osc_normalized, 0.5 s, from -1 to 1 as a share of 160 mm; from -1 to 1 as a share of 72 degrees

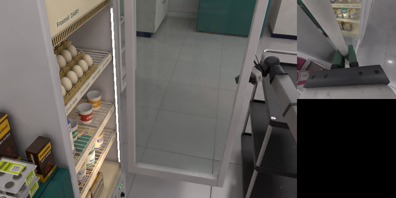R 648 426 1079, -42 81 -41, 89 46 0, 14. Camera -713 586 1821, 81 18 -56, 24 -97 2

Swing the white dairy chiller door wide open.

[0.386, 0.061, -0.001, 0.000, 0.000, 0.015, 0.83]
